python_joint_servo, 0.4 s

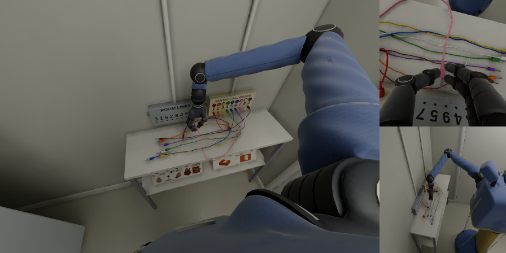R joints 98 51 -113 117 -72 -6 65, 660 -295 130, 4 0 -100, -1 100 0, 7, tips 0 -16 176, 15 13 177, -15 14 177. Torso joints 837. Base. Head -22 48. Camera 130 -38 791, 62 -25 -75, -37 -93 0
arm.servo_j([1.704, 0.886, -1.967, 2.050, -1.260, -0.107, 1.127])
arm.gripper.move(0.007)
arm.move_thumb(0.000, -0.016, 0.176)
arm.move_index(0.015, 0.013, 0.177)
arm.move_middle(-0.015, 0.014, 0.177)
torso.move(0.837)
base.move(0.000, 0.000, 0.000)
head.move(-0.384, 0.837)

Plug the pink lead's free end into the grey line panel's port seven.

arm.servo_j([1.695, 0.926, -1.971, 2.039, -1.266, -0.115, 1.224])
arm.gripper.move(0.000)
arm.move_thumb(0.000, 0.003, 0.167)
arm.move_index(0.015, 0.000, 0.172)
arm.move_middle(-0.015, 0.000, 0.172)
torso.move(0.841)
